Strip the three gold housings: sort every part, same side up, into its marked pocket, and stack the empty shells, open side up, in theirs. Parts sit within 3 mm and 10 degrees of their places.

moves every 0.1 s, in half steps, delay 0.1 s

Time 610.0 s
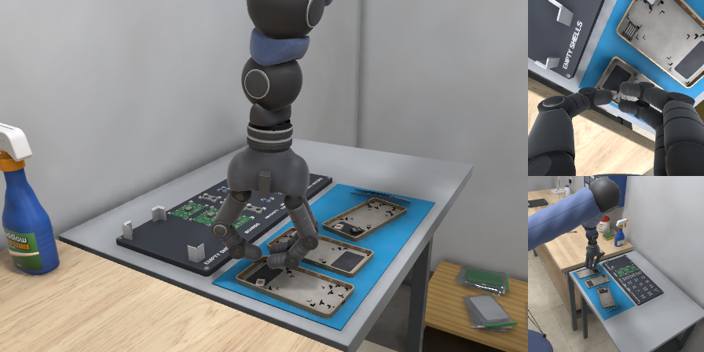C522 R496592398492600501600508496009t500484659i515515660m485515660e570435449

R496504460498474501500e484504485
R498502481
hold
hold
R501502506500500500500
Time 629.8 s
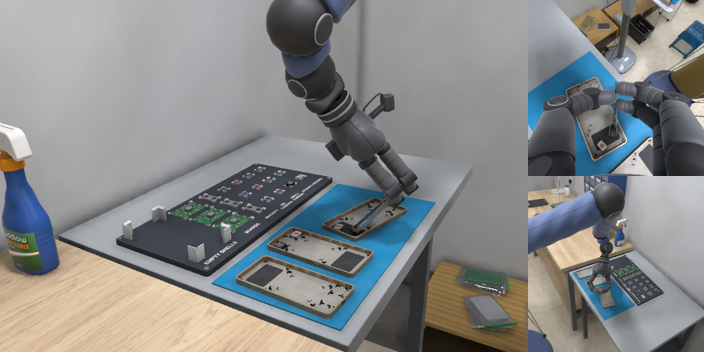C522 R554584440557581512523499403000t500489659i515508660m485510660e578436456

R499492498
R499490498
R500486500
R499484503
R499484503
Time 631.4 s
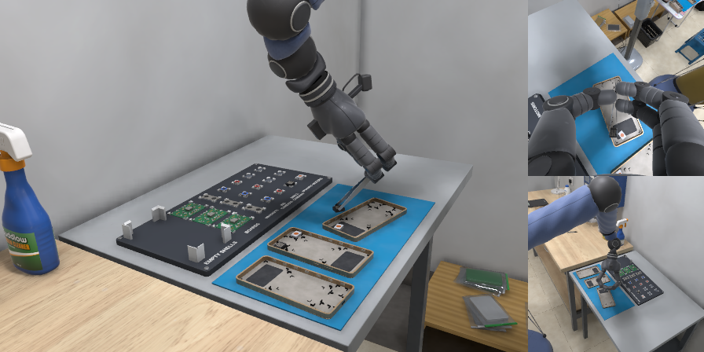C522 R545577453556581517532498405000t500489659i515508660m485510660e576431452

R450498575501472502500e472506478
R450498575503470501500
R449496574503468501500e480516490
R450496575501468502500e490524507
R451498577501468502500e496528515
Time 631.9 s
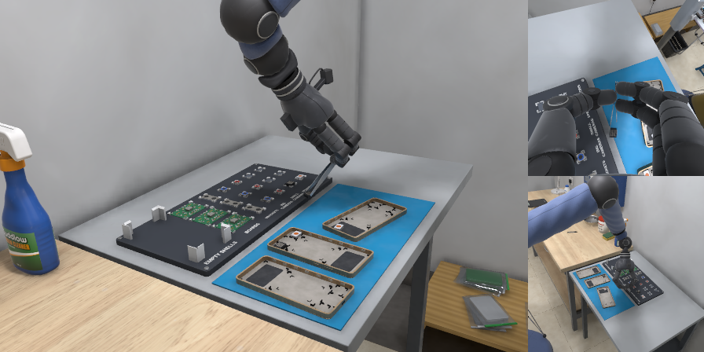C522 R531577474550581531556498417000t500489659i515508660m485510660e569432447

R451500577501468502500e494532516
R450498575503470501500e496532515
R450496575503472501500e497534517
R449498574501474502500e497536517
R450502571502478504500e494538516
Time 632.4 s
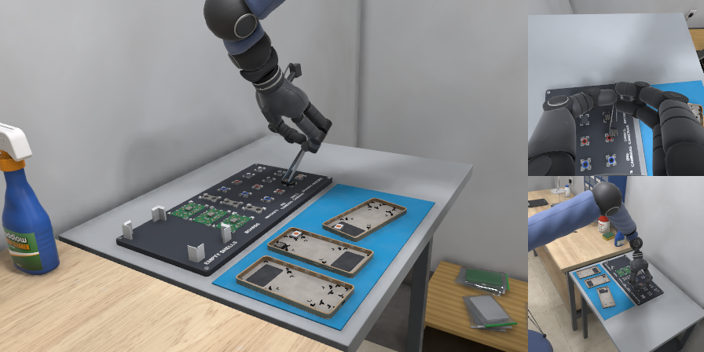C522 R518577496540581543576497435000t500489659i515508660m485510660e569439451

R458506565504482503500e492540515
R471510545503486501500e492536511
R481510525e493532508
R491506509501496502500
hold
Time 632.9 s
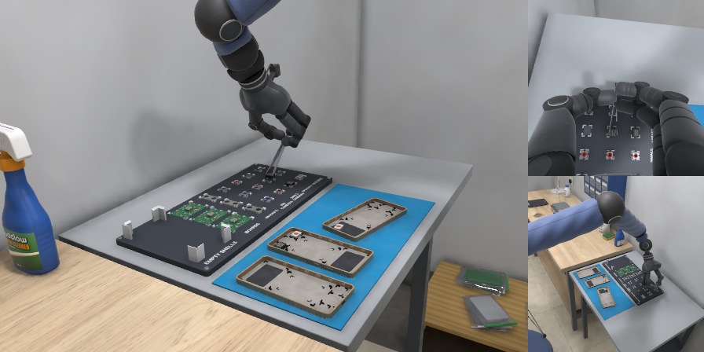C522 R508580512533581548584498446000t500489659i515508660m485510660e568447453

hold
hold
hold
R500502496
R499504494
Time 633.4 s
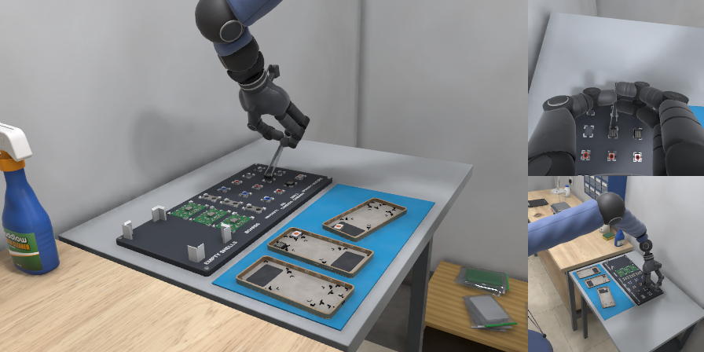C522 R507580512532581549585499447000t500489659i515508660m485510660e568447454

R499504494
R500504496
hold
hold
hold
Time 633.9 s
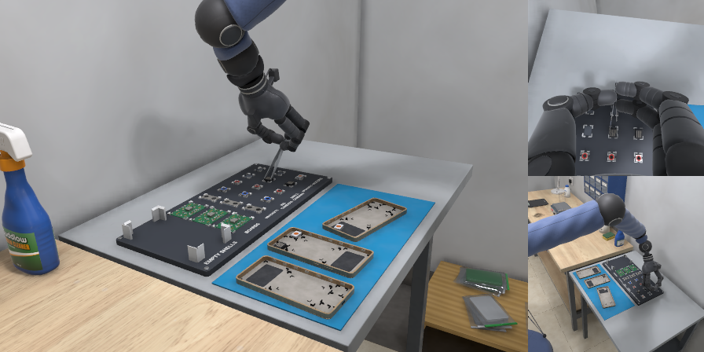C522 R507582512532581549585499447000t500489659i515508660m485510660e567448454

Rt500505497i500497499m500495497
Rt500504498i500498500m500496498
Rt500503498i500499500
R503498496t500502498m500497498
hold
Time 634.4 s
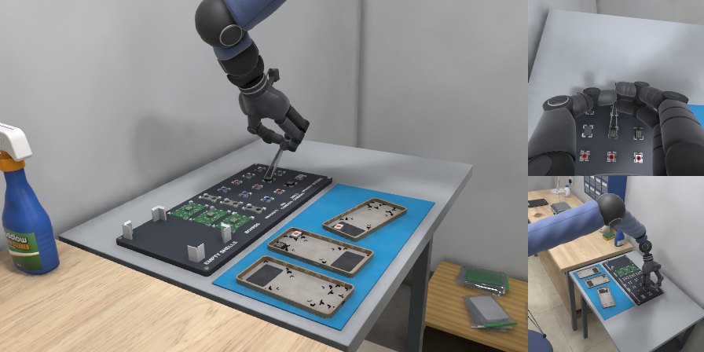C522 R507582512532581549585499447000t500489659i515508660m485510660e567448454

R503496496t500502499m500498499
R504496494t500502499i500500499
R504496494
hold
Rt500501499
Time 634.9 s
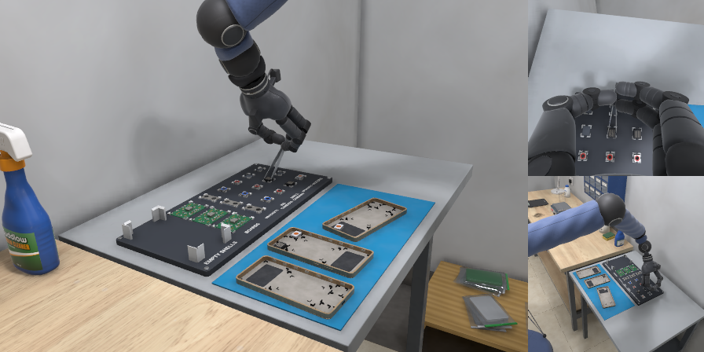C522 R508582511532581549585499447000t500489659i515509660m485510660e568448454

R502496499
hold
R504494500
R504492500
R503488501
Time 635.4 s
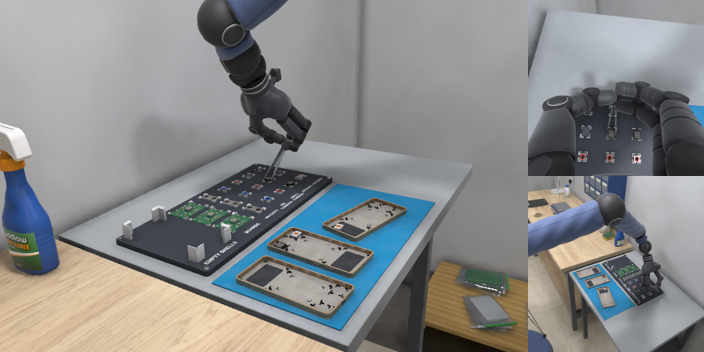C522 R508582511532581549585499447000t500489659i515509660m485509660e568447455

R502486499
R501486497
R499486498
R499490498
hold
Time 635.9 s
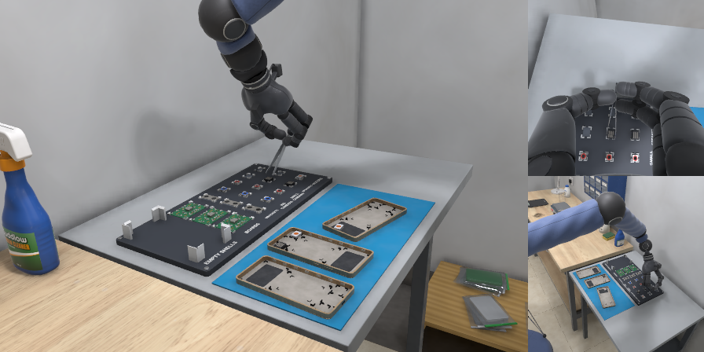C522 R509579512532581549585499447000t500489659i515509660m485509660e569446455

hold
R502492486
R502488472
R504490445
R505496418500502500500
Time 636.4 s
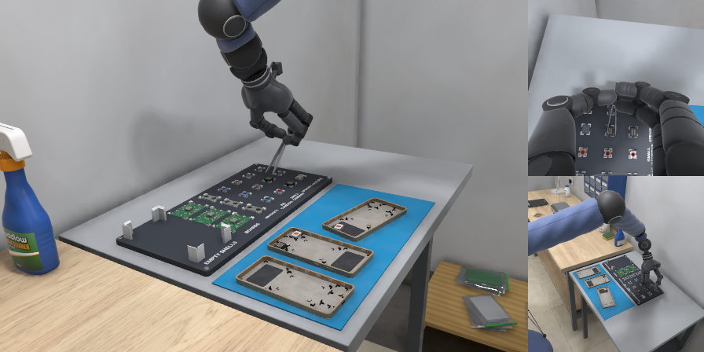C522 R509578510532581549585499447000t500489659i515509660m485509660e570444454

R507496399
R508496394499502498500e482490477
R508496392499504498500e478492473
R509498389e476496474
R506498388e474494470
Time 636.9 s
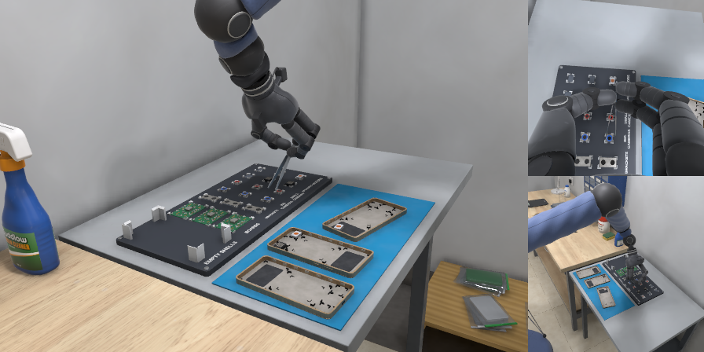C522 R511578484532581549584499446000t500489659i515509660m485509660e567439449

R507496390497504499500e466476448
R507496390e463476442
R508496387
R508500396499502498500e467490451
R506504411e464484440
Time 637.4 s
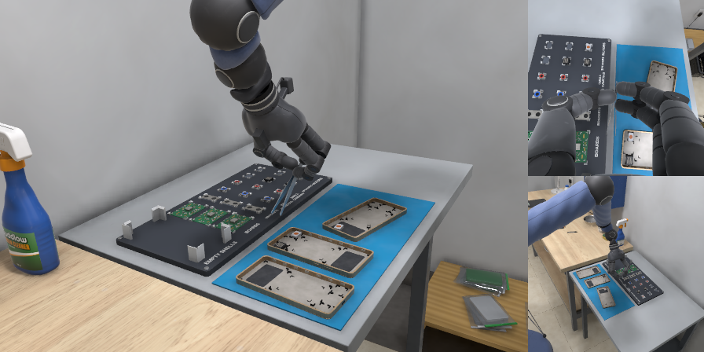C522 R513578454533581548583499444000t500489659i515509660m485509660e560434437

R503508434e471496459
R502510459497502499500e483508484
R501508484
R500502496
hold
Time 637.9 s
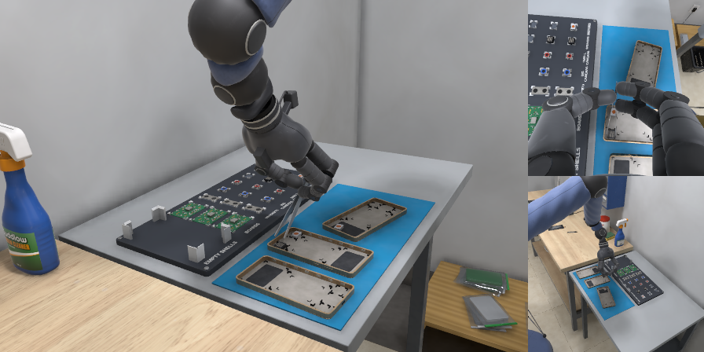C522 R514580440534581547582498443000t500489659i515509660m485509660e554432428

hold
R500502491496500502500
R499508489495502504500
R498510492
R499510494
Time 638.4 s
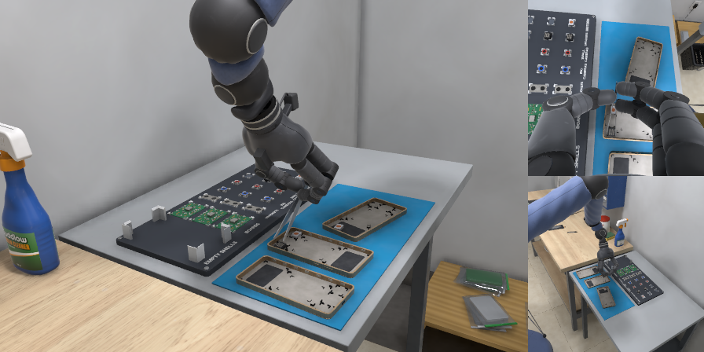C522 R513581439533583545582498443000t500489659i515509660m485509660e555432430

hold
R498500496
hold
hold
R500496500t500502499i500499500
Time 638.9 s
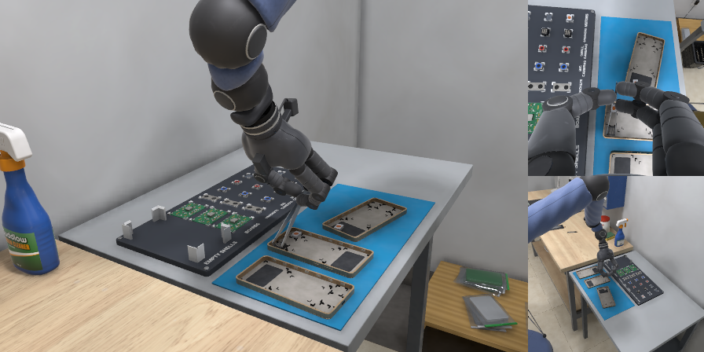C522 R513583438533583544582498443000t500489659i515509660m485509660e554433430

R498496501t500504497i500498499m500497498
R497498499t500507496i500496498m500495497
Ri500495498
hold
hold
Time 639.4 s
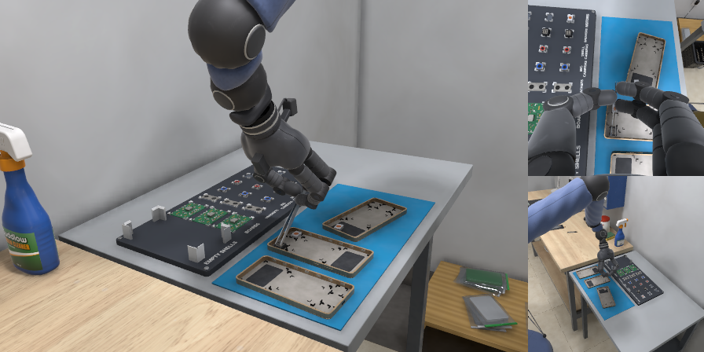C522 R512583439533583544582498443000t500490658i515509660m485509660e554434430

hold
R501496497
R501494497
R501492497
R501490497
R503486496
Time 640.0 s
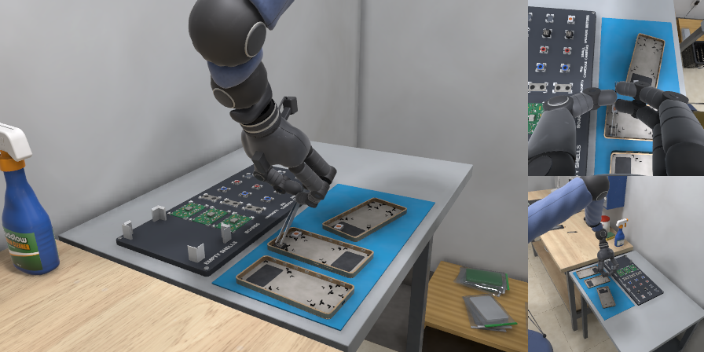C522 R513582439533583544582498443000t500490658i515509660m485509660e555433430

R506484495
R506484495
R505490496
hold
hold
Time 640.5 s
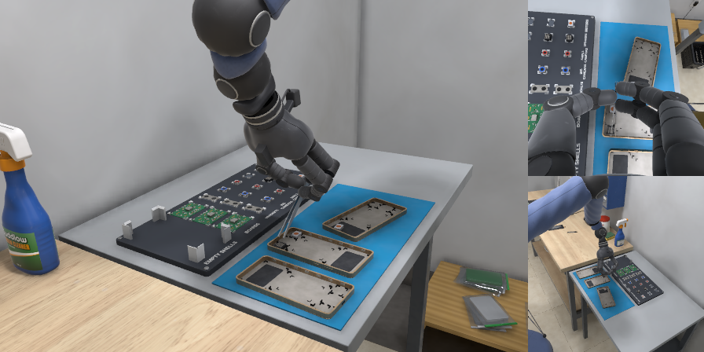C522 R514580438533583544582498443000t500490658i515509660m485509660e556431430

hold
R501494497t500504497i500496497m500496498
R501492497t500503498i500497498m500497499
R499492498i500498498
R500492500t500502499i500499499m500498499
R500492500
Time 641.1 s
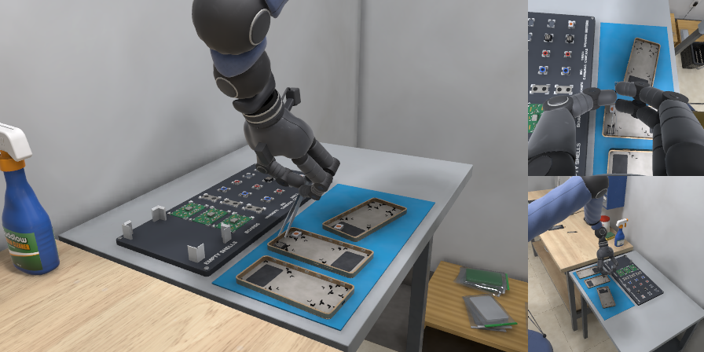C522 R514579438533583544582498443000t500490659i515508660m485510660e556430430

R501492497t500501499
R501494497i500499500
R499496498502500499500
R499500498m500499499
R501502497502500499500
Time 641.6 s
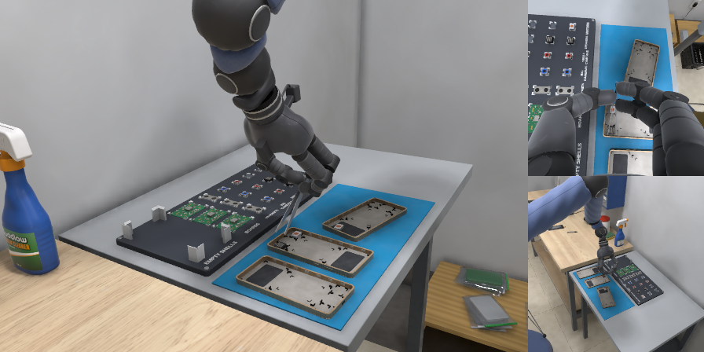C522 R514578439533583545582498443000t500489659i515509660m485510660e557430430

R502504499502500499500
R502504499502500499500
R499504498504500498500
R499504498
hold
